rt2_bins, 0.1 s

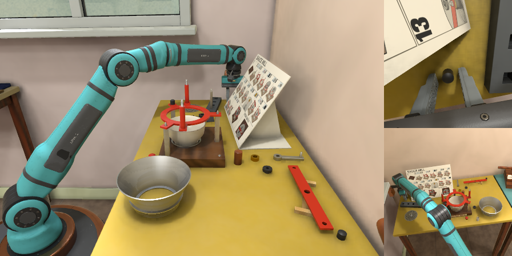R 937 -374 18, -1 0 -100, -50 87 0, 33. Base. Camera -187 -900 455, 74 51 -43, 56 -83 -2

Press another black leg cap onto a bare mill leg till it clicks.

0 128 128 128 128 128 128 179 128 128 128
